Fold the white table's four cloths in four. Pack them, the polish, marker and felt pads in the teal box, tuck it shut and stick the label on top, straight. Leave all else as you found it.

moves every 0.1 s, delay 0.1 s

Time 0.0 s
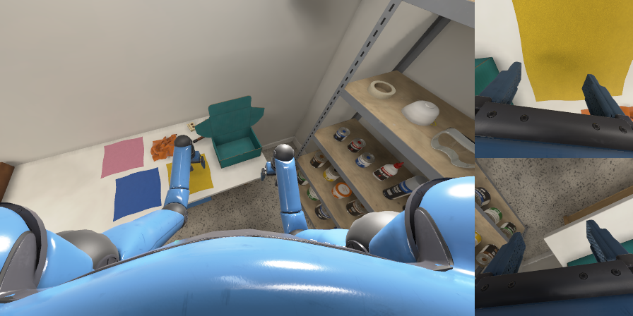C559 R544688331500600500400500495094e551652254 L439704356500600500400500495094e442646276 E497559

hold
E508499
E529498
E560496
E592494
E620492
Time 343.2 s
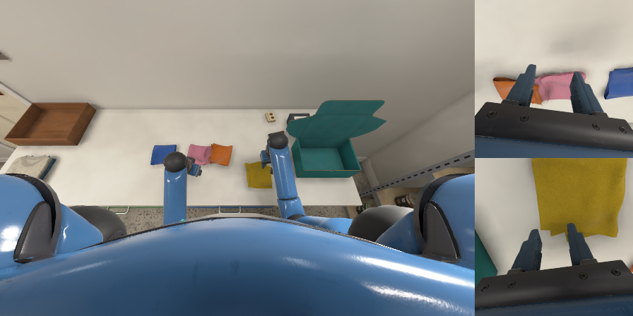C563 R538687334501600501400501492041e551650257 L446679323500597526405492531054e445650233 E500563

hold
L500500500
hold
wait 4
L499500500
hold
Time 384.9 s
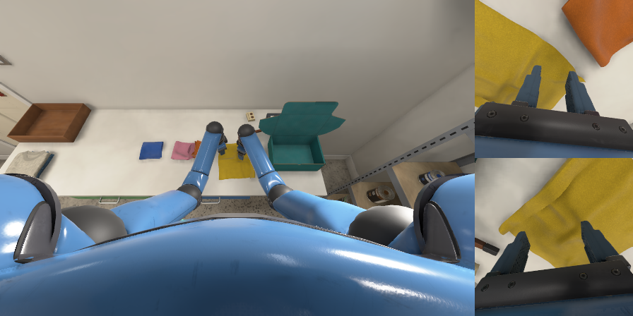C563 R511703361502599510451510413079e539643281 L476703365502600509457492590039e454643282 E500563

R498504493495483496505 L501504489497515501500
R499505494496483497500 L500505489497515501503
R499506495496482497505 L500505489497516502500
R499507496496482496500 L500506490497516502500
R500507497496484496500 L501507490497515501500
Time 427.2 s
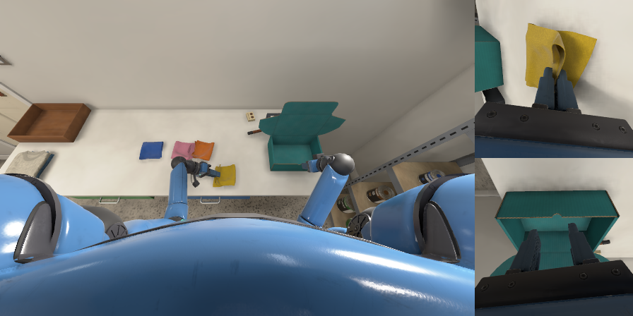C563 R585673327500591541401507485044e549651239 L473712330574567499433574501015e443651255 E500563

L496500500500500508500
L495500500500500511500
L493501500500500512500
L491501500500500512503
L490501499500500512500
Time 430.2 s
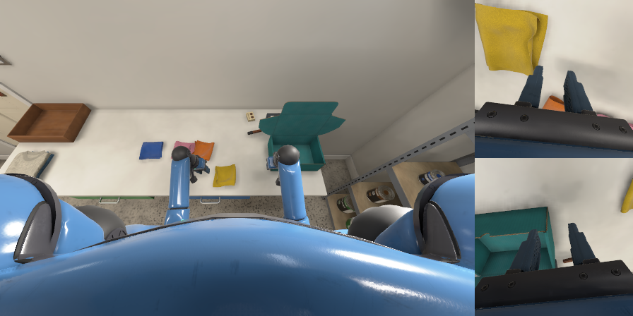C563 R542679328501597524400502494044e553651240 L455702332525597507403524501034e445651249 E500563

R463513502495502502500
R462515502495501502500
R462516502495501502500
R464518502495502502500
R466519502495502502500
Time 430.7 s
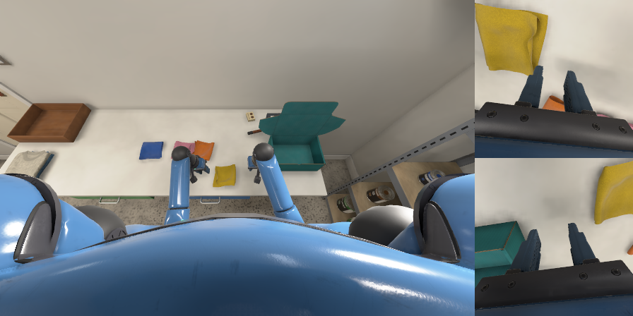C563 R521687330499599515400499498044e551651249 L455702332524597507403524501034e445651248 E500563

R468519502495501502500
R471518502495501502500
R474518502495501501500
R478518501496501501500
R480517501497500502500
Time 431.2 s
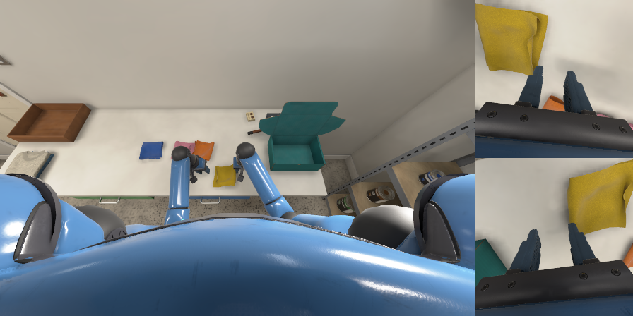C563 R504699331497600505400497501044e545650259 L455702332525597507403524501034e445651248 E500563

R483517501498500501500
R484518501498500501500
R486519501498500501500
R489517501498500501500
R494510500
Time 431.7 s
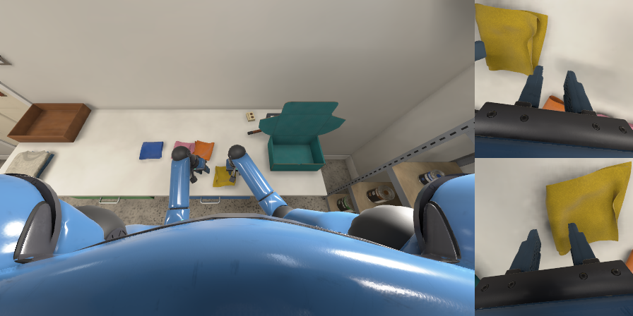C563 R496709332496600501400496501044e541649263 L455702332525597507403525501034e445651249 E500563

hold
hold
hold
hold
R500500500
R500503500
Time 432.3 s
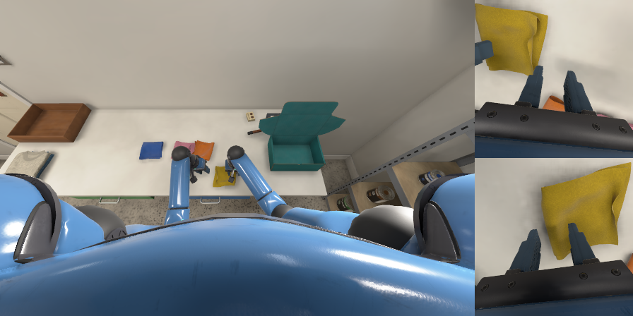C563 R495710332495600500400495501044e541648264 L455702332525597507403525501034e445651249 E500563

R501508500
R502510500
R501509500
R501508500
R500506500
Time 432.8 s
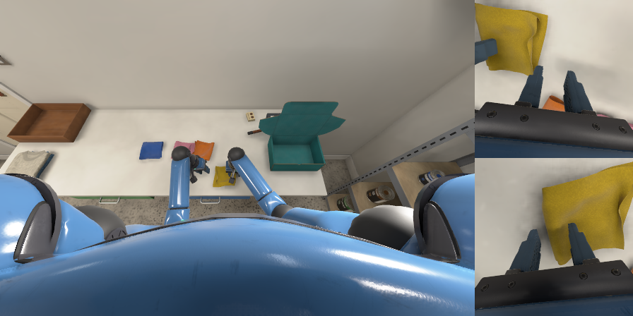C563 R495714332495600500400495501044e541648264 L455702332525597507403525501034e445651248 E500563

R500505500
R500505500
R500504500
R500503500
R500502500
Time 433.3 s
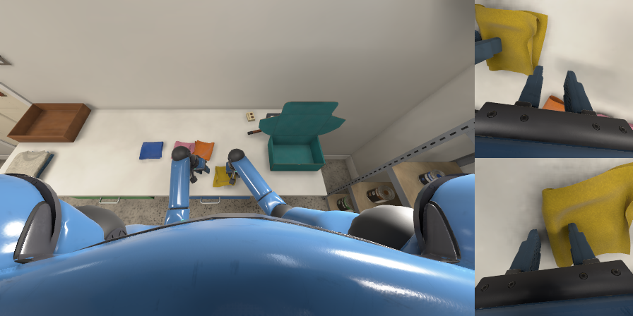C563 R495717332495600500400495501044e541648265 L455702332525597507403525501034e445651248 E500563

hold
hold
R499502500500500500495
R498502500500500501491
hold
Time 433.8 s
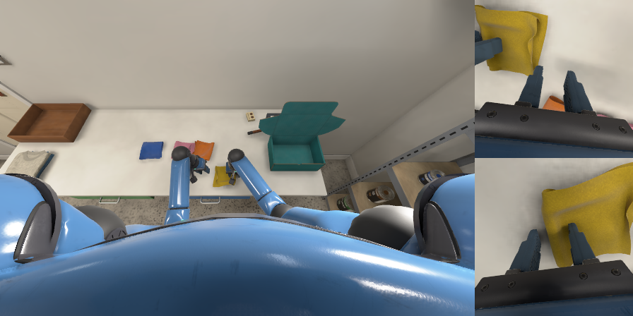C563 R495717332496600500400496501044e540648265 L455702332525597507403525501034e445651249 E500563

R497502499500500500494
hold
R497502500500500500496
R498502500
R498502499500500500496
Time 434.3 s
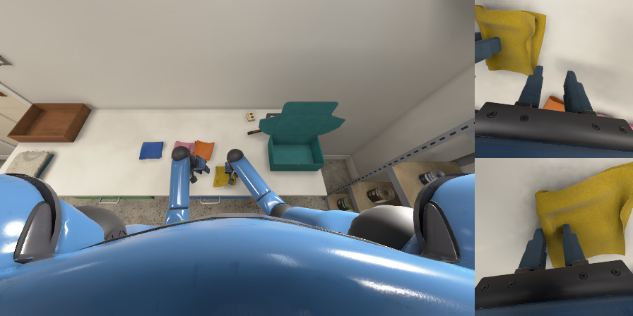C563 R494717332495600501400495501027e540648265 L455702332525597507403525501034e445651249 E500563

R498502499
R499502499499500500496
R498502499
R498502499500500500495
R498502499
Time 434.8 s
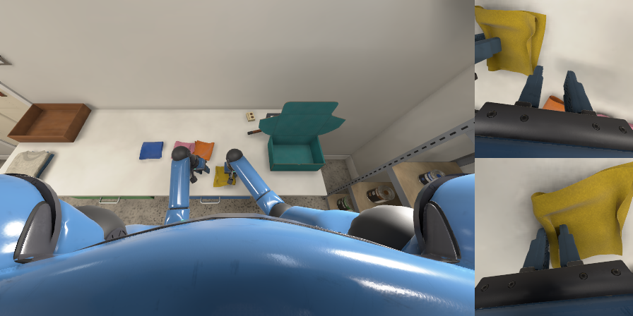C563 R493717332495600500400495501020e539648266 L455702332525597507403525501034e445651249 E500563

R498502499500500500495
R498502500
R498503500500500500496
R497503499
R497503499500500499494
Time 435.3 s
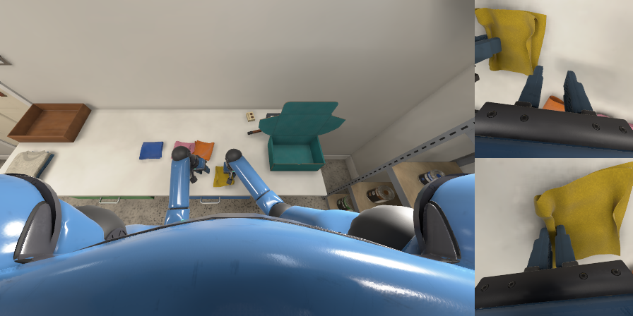C563 R492717332494600501400494501012e539648266 L455702332525597507403524501034e445651249 E500563

hold
R498503500499500500495
R497503499499500500495
R498503499500500500495
hold
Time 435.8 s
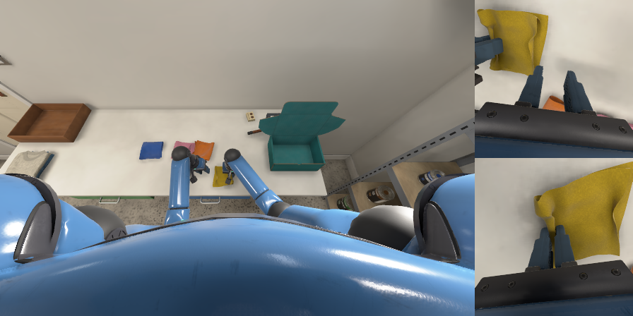C563 R491717332495600500400495501011e538648267 L455702332525597507403525501034e445651249 E500563

hold
hold
R499499499
R499495500500500499500
R499492500500500498500
R499488500500500498500
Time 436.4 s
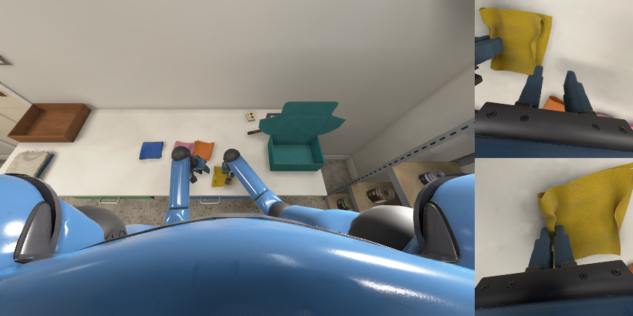C563 R490716332495600500400495501010e538648266 L455702332525597507403525501034e445651249 E500563

R500486500500500498500
R501486500
R501484501500500499500
R502481502501500499500
R504478503502500499500
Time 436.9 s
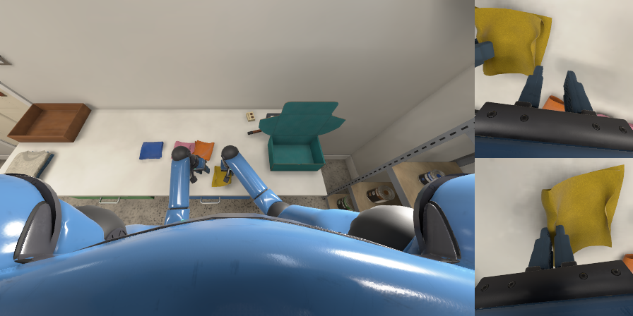C563 R490709332498600501400498501010e538647267 L455702332525597507403525501034e445651249 E500563

R506476503503500499500
R508475504
R509474505502500499500
R509474506502500499500
R510475506502500499500
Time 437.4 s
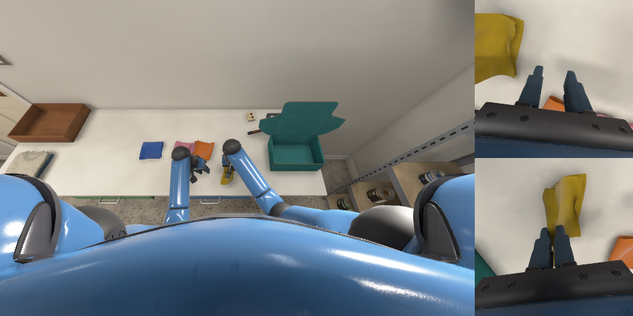C563 R494695334499600505400499501010e539648266 L455702332525597507403525501034e445651249 E500563

R512477507503500500500
R514478508504500500500
R517479509505500500500
R520479510505500500500
R523480511505500500500
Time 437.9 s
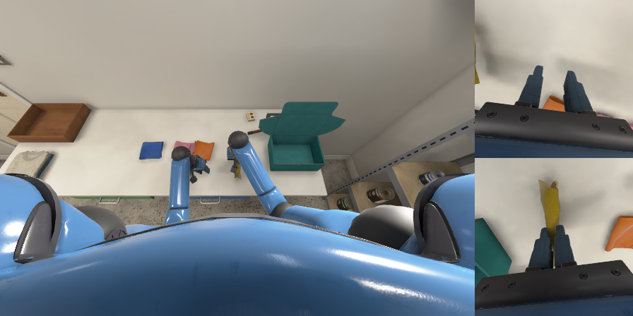C563 R501682338500599512400500501010e540648266 L455702332525597507403525501034e445651248 E500563

R525480512504500499500
R527480513504500499500
R529480515505500500500
R532481515505500500500
R531483514504500499500
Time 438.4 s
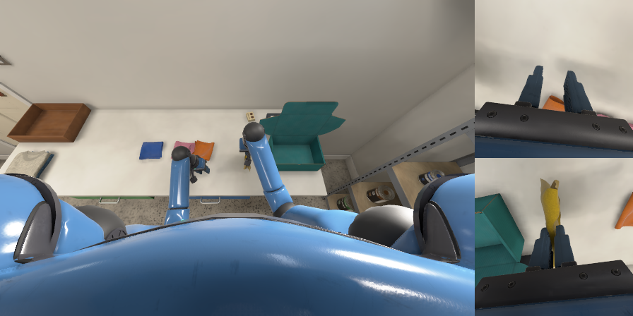C563 R516671345500598520400499501010e544648267 L455702332525597507403525501034e445651248 E500563

R519489509
R506496503501500500500
hold
R499500500
hold
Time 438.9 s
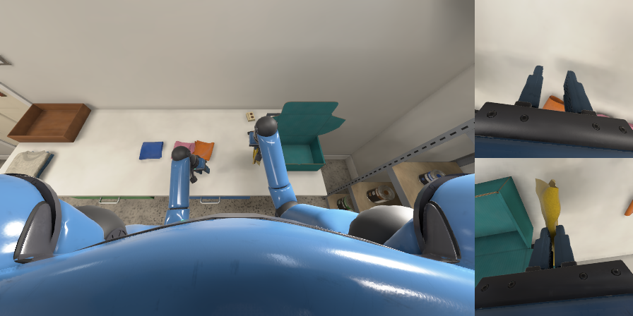C563 R524666349500597524400500501010e545648268 L455702332525597507403525501034e445651248 E500563

hold
hold
hold
hold
hold
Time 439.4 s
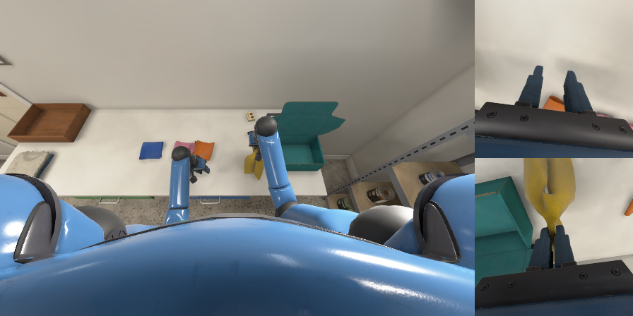C563 R524666349500597524400500501010e545648268 L455702332525597507403525501034e445651248 E500563

hold
hold
hold
hold
hold
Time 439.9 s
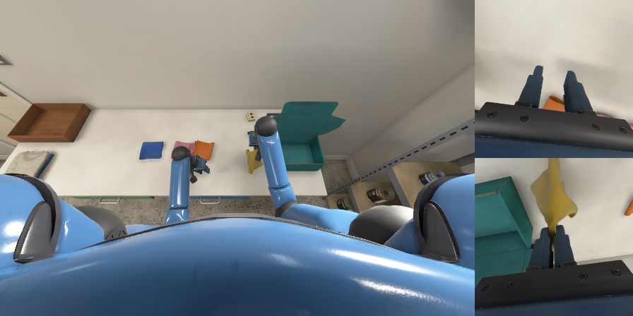C563 R524666349500597524400500501010e545648268 L455702332525597507403525501034e445651248 E500563

hold
hold
hold
hold
hold
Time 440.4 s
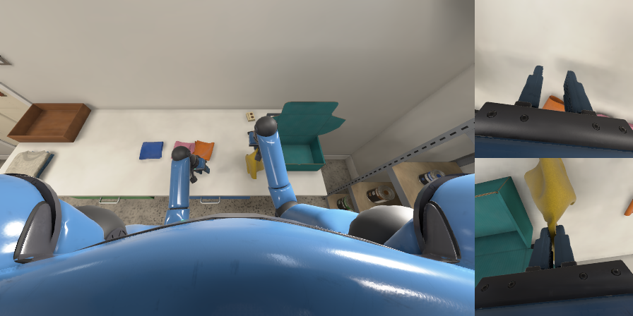C563 R524666349500597524400500501010e545648268 L455702332525597507403525501034e445651248 E500563

hold
hold
hold
hold
hold
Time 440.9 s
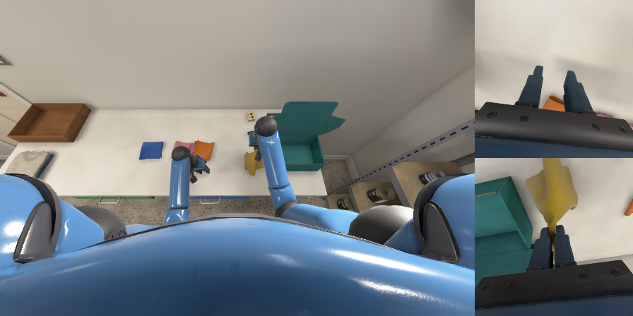C563 R524666349500597524400500501010e545648268 L455702332525597507403525501034e445651248 E500563

hold
hold
hold
hold
hold
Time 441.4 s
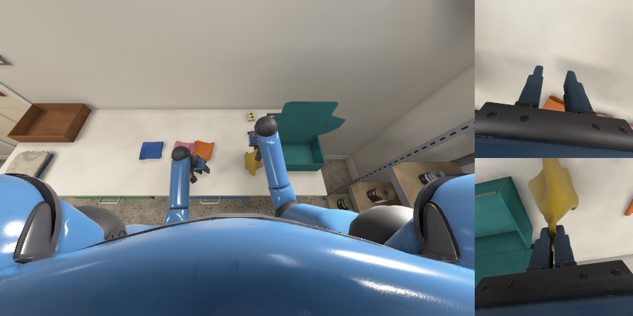C563 R524666349500597524400500501010e545648268 L455702332525597507403525501034e445651248 E500563

hold
hold
hold
hold
hold
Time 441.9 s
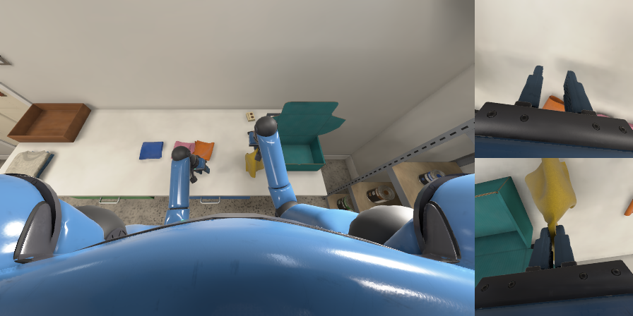C563 R524666349500597524400500501010e545648268 L455702332525597507403525501034e445651248 E500563

R509495504501500500500
R519490508502500500500
R523490510502500500500
R523492510502500500500
R523494509503500499500
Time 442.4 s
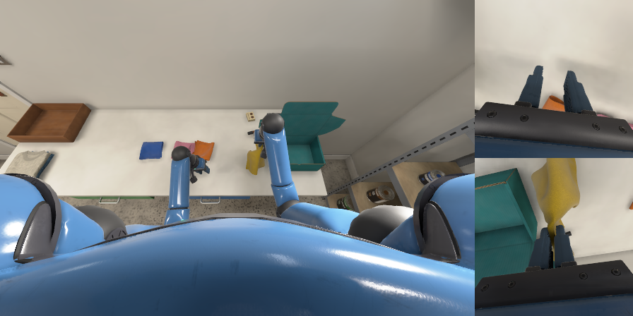C563 R531663352500597526400500501010e547648270 L455702332525597507403525501034e445651249 E500563

R523496508
R525498508
R527500508499500500500
R529502507
R530503507499500500500
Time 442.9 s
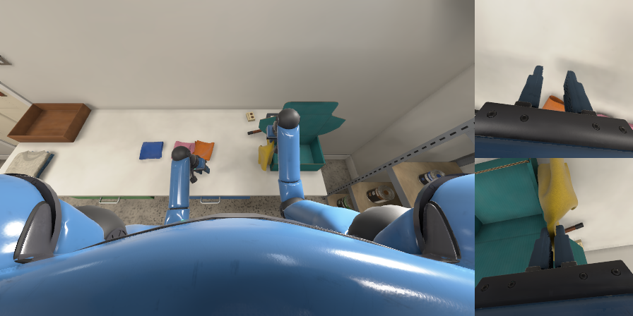C563 R544662357500596528400500501010e550647273 L455702332525597507403525501034e445651249 E500563

R528504506498500500500
R524505506
R518506505499500499500
R512506504498501499500
R506508503496501500500
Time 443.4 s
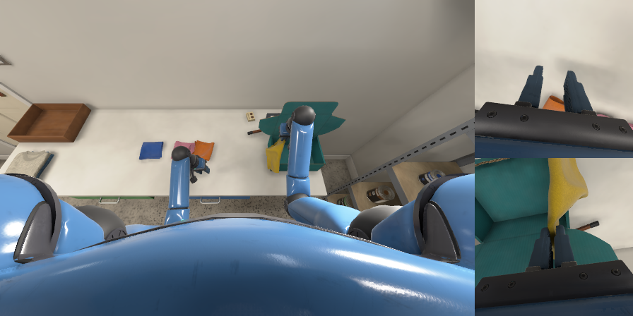C563 R558664360500597525400500500010e554646275 L455702332525597507403525501034e445651248 E500563

R502511503495500501500
R500515502495499501500
R499519502495500501500
R499523501494500501500
R499525501494500502500
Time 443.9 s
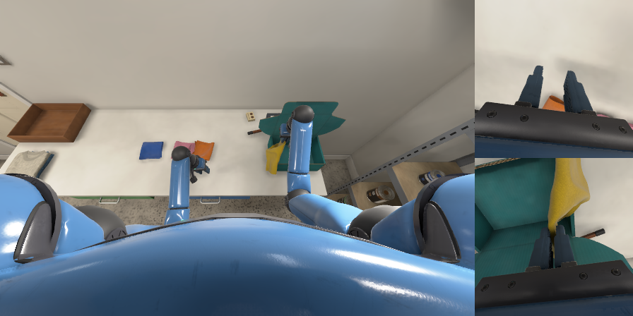C563 R560672361499599516400499501010e555645278 L455702332525597507403525501034e445651248 E500563

R499527501495500502500
R499527500495500501500
R499517499
hold
hold
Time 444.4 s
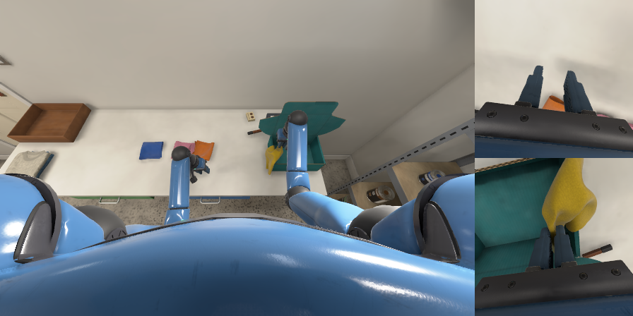C563 R559685362497600507400496501010e555644280 L455702332525597507403525501034e445651248 E500563

hold
hold
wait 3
R500500500
hold
hold
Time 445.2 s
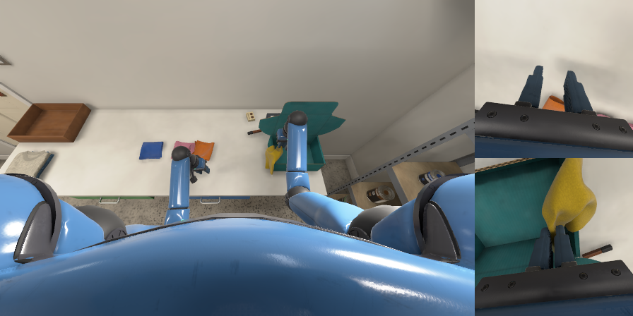C563 R559685362497600507400497501010e555644280 L455702332525597507403525501034e445651248 E500563

R501493500502500500500
R501483499504500499500
R501478498505500498500
R501477499506500498500
R501477499506500499500
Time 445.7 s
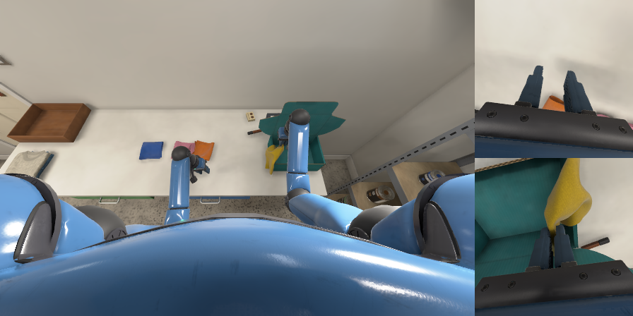C563 R560678361499599513400498501010e555645278 L455702332525597507403525501034e445651248 E500563

R502478499506500499500
R503479500506500499500
R504478500505500499500
R506478499504500500500
R507478500504500500500
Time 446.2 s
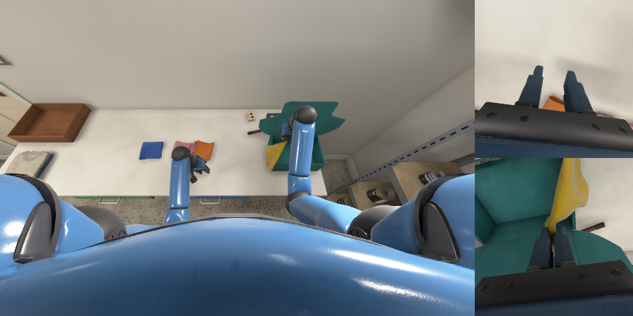C563 R561666361500597524400500501010e555646276 L455702332525597507403525501034e445651248 E500563

R508481500504500500500
R509486500504500500500
R510492501503500500500
R512497501502500500500
R513500500
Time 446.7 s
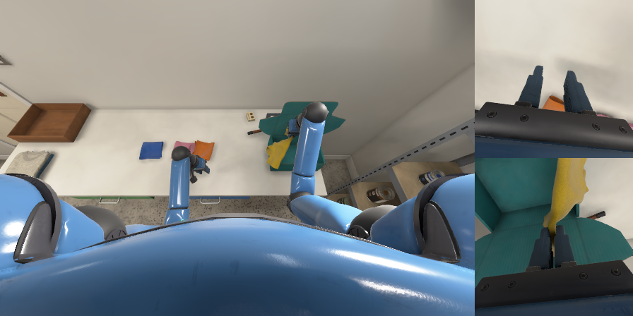C563 R566658361500595531400500501010e557645277 L455702332525597507403525501034e445651249 E500563

R514501500
R516502501
R517502501
R513501501
hold
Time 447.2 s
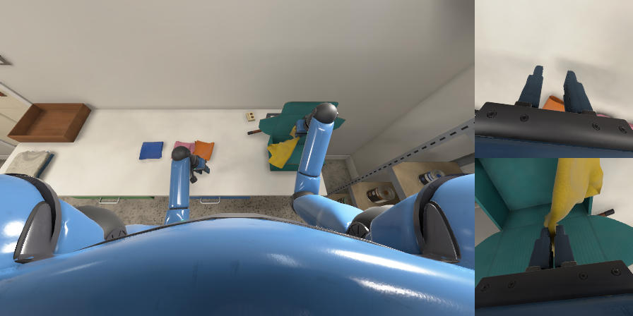C563 R575659362500595531400500501010e560645277 L455702332525597507403525501034e445651248 E500563

hold
hold
hold
hold
hold
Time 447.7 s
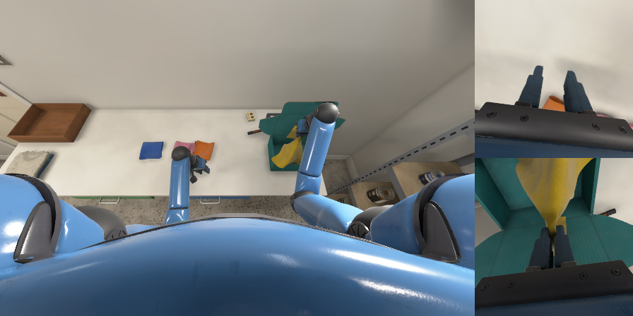C563 R575659362500595531400500501010e560645277 L455702332525597507403525501034e445651248 E500563

hold
hold
hold
hold
hold
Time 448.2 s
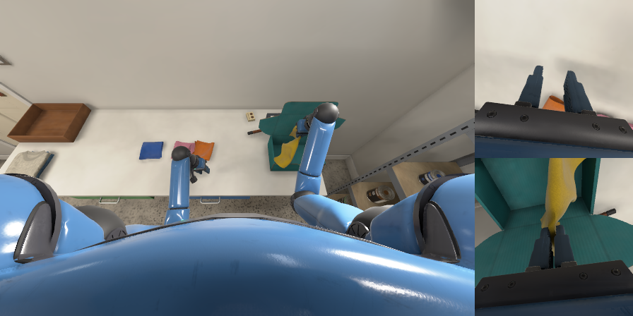C563 R575659362500595531400500501010e560645277 L455702332525597507403525501034e445651248 E500563

hold
hold
hold
hold
hold
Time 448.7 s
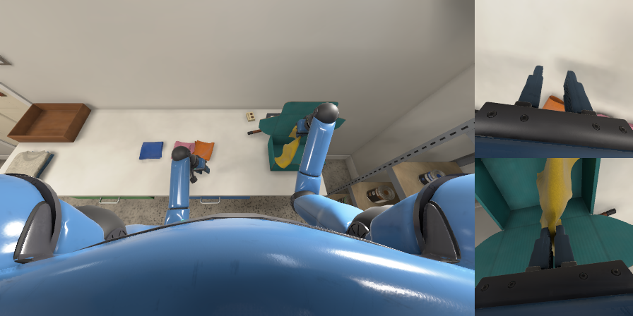C563 R575659362500595531400500501010e560645277 L455702332525597507403525501034e445651248 E500563

hold
hold
hold
hold
hold
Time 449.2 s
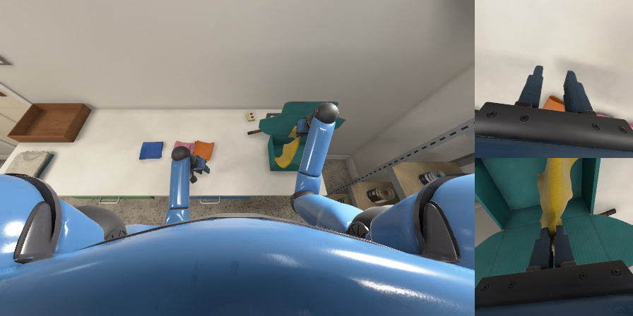C563 R575659362500595531400500501010e560645277 L455702332525597507403525501034e445651248 E500563

hold
hold
hold
hold
hold
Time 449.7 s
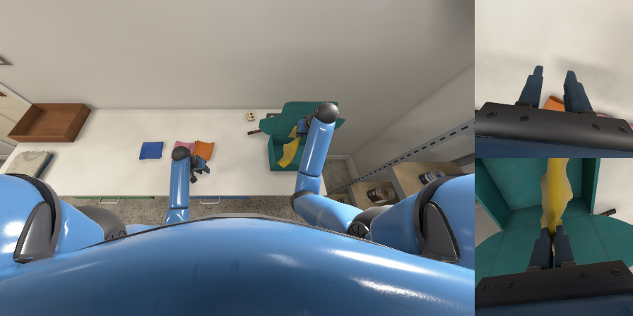C563 R575659362500595531400500501010e560645277 L455702332525597507403525501034e445651248 E500563

hold
hold
hold
hold
hold
hold
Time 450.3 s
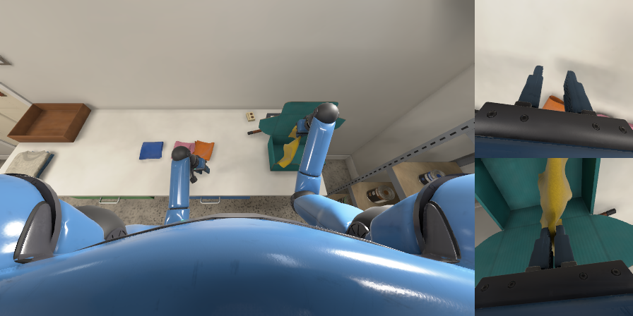C563 R575659362500595531400500501010e560645277 L455702332525597507403525501034e445651248 E500563

hold
hold
hold
R497488497504500500500
R493476495508500500500
R490472494509500500500
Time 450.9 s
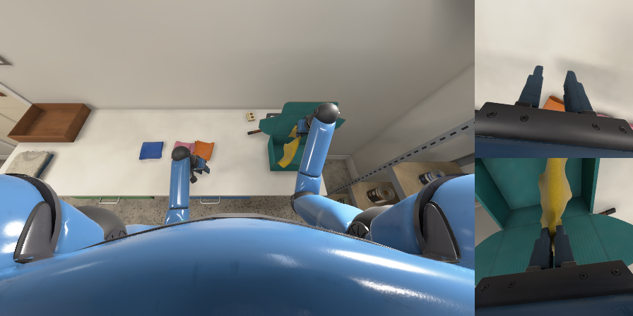C563 R575657361500594533400500501010e560645276 L455702332525597507403525501034e445651248 E500563

R489474494509500500500
R487477496509500500500
R486479497508500500500
R484482496507499500500
R482483496506499500500
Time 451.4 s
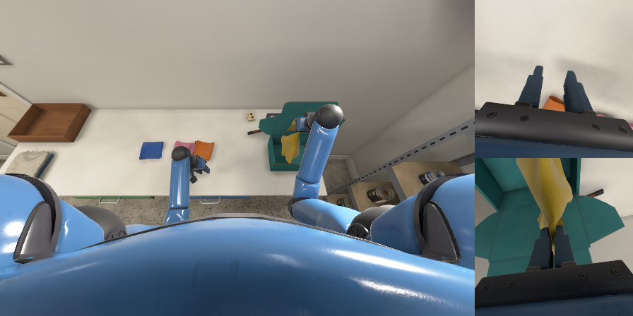C563 R568643359501587549400500501010e558647273 L455702332525597507403525501034e445651249 E500563

R480483496506500500500
R478484495505500500500
R475485495505500501500
R474486496505500501500
R473487497505500500500
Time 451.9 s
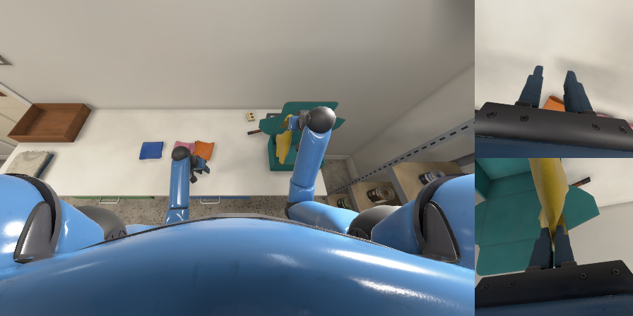C563 R557634357501581558400500501010e554647271 L455702332525597507403525501034e445651249 E500563

R472489497506500500500
R472493498506500500500
R473495498505500500500
R473497498
R472500498
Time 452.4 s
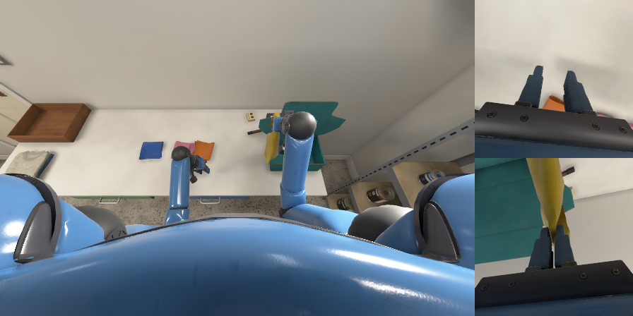C563 R541629355501575566400500501010e549648268 L455702332525597507403525501034e445651249 E500563

R472502499
R472502499499499500500
R472503499
R471504499499500500500
R470506498499500500500
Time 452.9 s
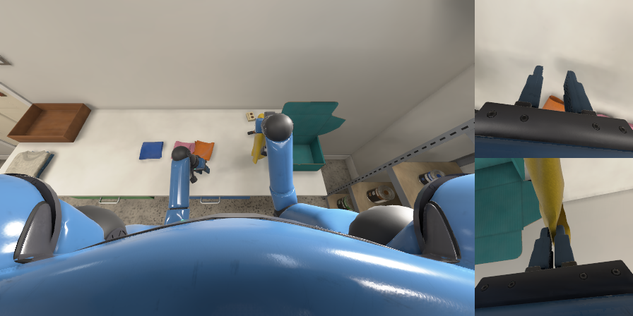C563 R526630355501575566400500501010e544648269 L455702332525597507403524501034e445651248 E500563

R470508498
R470509499499500501500
R471510500
R482506500499499500500
hold
